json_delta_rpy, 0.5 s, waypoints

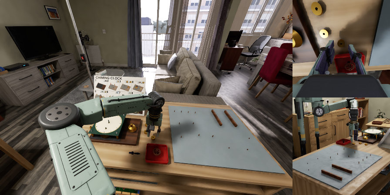R 660 -128 57, 0 0 -100, -38 -93 0, 42. Base. Camera 244 -14 606, 82 -13 -56, -16 -99 0

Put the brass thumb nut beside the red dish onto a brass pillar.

{"arm": {"position": {"x": -0.5, "y": 0.4, "z": -34.6}, "rotation": {"roll": 0.0, "pitch": 0.4, "yaw": -0.1}, "grip": 0.36}, "base": {"forward": -0.1, "left": 0.1, "turn_left": 0.0}}
